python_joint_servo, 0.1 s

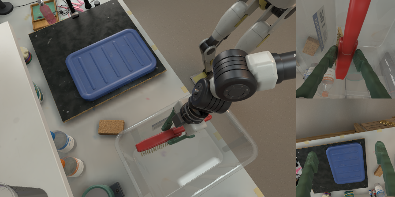R joints 164 9 -104 105 -70 46 -172, 432 -46 443, 0 0 -100, 0 100 0, 124. L joints 124 40 -114 75 -55 1 121, 745 389 167, 37 -5 -93, 11 99 0, 35. Torso joints 491. Camera 868 507 839, -17 -37 -91, -87 49 -4
right.servo_j([2.871, 0.162, -1.820, 1.832, -1.228, 0.807, -3.009])
right.gripper.move(0.124)
left.servo_j([2.165, 0.699, -1.993, 1.309, -0.968, 0.019, 2.109])
left.gripper.move(0.035)
torso.move(0.491)

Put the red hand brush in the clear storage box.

right.servo_j([2.871, 0.162, -1.820, 1.831, -1.229, 0.808, -3.010])
left.servo_j([2.059, 0.674, -2.016, 1.254, -0.867, -0.016, 2.090])
left.gripper.move(0.025)
